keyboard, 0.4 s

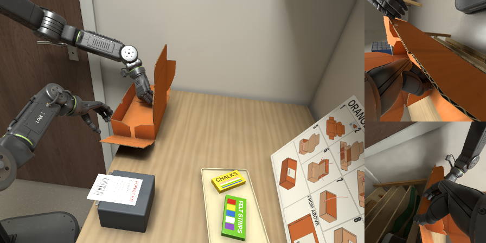R -233 562 698, 55 83 -8, 23 -5 97, 49, tips 13 8 105, 18 70 105, 3 70 105, -11 71 102, -24 71 92. L -77 574 878, 65 75 11, 5 -19 98, 0, tips 14 -31 104, 18 -41 105, 4 -40 103, -10 -38 101, -23 -40 92. Base. Camera 1442, 4 60 80, 100 -7 0

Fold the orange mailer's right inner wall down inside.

R> a40 f6 s54 l2 little 2 2 0
